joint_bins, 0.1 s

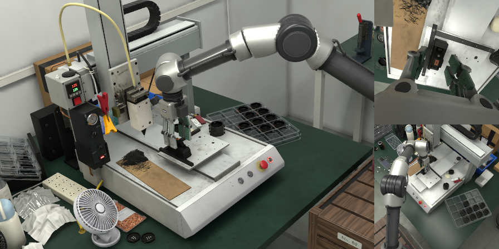R joints -40 46 65 0 69 41, 838 319 221, 0 0 -100, -1 -100 0, 52. Camera -223 1205 1043, 65 -58 -49, -70 -71 -9

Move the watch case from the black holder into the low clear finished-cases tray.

128 128 127 128 129 128 28
